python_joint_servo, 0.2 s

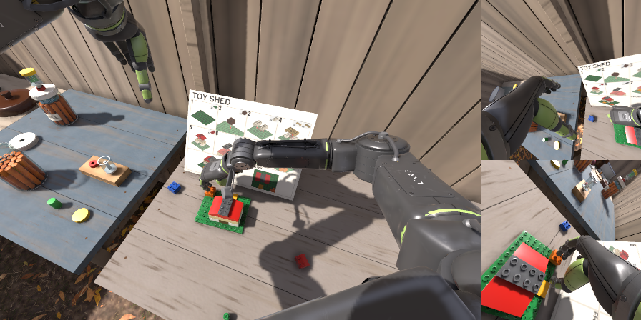R joints 64 32 -90 94 57 -46 7, 483 -47 52, 4 -11 -99, 51 86 -7, 46, tips 15 16 124, 24 77 125, 6 77 125, -10 40 66, -22 39 60. L joints 104 24 -74 94 -111 97 -114, 528 56 431, 0 0 -100, -100 0 0, 96, tips 15 12 123, 21 -106 124, 4 -106 125, -13 -107 122, -28 -104 102. Torso joints 428. Base. Camera 98 -21 653, 62 -17 -77, -26 -96 0
right.servo_j([1.114, 0.559, -1.564, 1.638, 0.993, -0.806, 0.129])
right.gripper.move(0.046)
right.move_thumb(0.015, 0.016, 0.124)
right.move_index(0.024, 0.077, 0.125)
right.move_middle(0.006, 0.077, 0.125)
right.move_ring(-0.010, 0.040, 0.066)
right.move_little(-0.022, 0.039, 0.060)
left.servo_j([1.812, 0.414, -1.295, 1.636, -1.936, 1.692, -1.994])
left.gripper.move(0.096)
left.move_thumb(0.015, 0.012, 0.123)
left.move_index(0.021, -0.106, 0.124)
left.move_middle(0.004, -0.106, 0.125)
left.move_ring(-0.013, -0.107, 0.122)
left.move_little(-0.028, -0.104, 0.102)
torso.move(0.428)
base.move(0.000, 0.000, 0.000)

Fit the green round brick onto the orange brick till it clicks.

right.servo_j([1.118, 0.614, -1.523, 1.648, 1.159, -0.742, 0.031])
right.gripper.move(0.041)
right.move_thumb(0.016, 0.022, 0.124)
right.move_index(0.023, 0.074, 0.125)
right.move_middle(0.006, 0.074, 0.125)
right.move_ring(-0.010, 0.040, 0.065)
